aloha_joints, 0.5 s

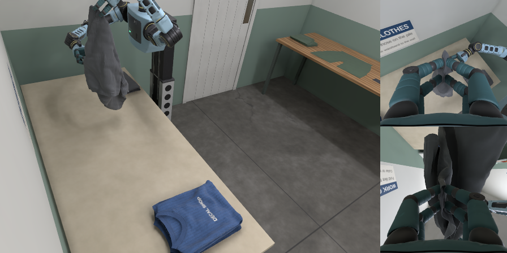R joints 65 11 -68 76 126 -43 -155, 487 195 415, -11 98 -18, -99 -11 0, 0, tips 18 -9 128, 19 7 127, -19 8 128, -19 -8 128. L joints 151 69 -96 95 -61 92 -83, 434 294 711, 59 -39 -70, -51 -86 4, 0, tips 19 9 128, 19 -6 127, -19 -8 128, -19 7 128. Torso joints 838. Base. Camera 840 1607 1148, -49 -60 -64, -83 55 12
[2.633, 1.208, -1.671, 1.651, -1.065, 1.607, -1.444, 0.00, 0.019, 0.009, 0.128, 0.019, -0.006, 0.127, -0.019, -0.008, 0.128, -0.019, 0.007, 0.128, 1.135, 0.194, -1.180, 1.319, 2.202, -0.756, -2.704, 0.00, 0.018, -0.009, 0.128, 0.019, 0.007, 0.127, -0.019, 0.008, 0.128, -0.019, -0.008, 0.128, 0.838, 0.000, 0.000, 0.000]

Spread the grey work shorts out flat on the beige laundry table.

[2.634, 1.207, -1.671, 1.650, -1.064, 1.609, -1.445, 0.00, 0.018, -0.017, 0.112, 0.019, 0.028, 0.100, -0.019, 0.028, 0.099, -0.019, -0.029, 0.099, 1.135, 0.195, -1.180, 1.321, 2.202, -0.755, -2.704, 0.00, 0.018, 0.016, 0.112, 0.019, -0.027, 0.099, -0.019, -0.029, 0.098, -0.019, 0.029, 0.098, 0.838, 0.000, 0.000, 0.000]
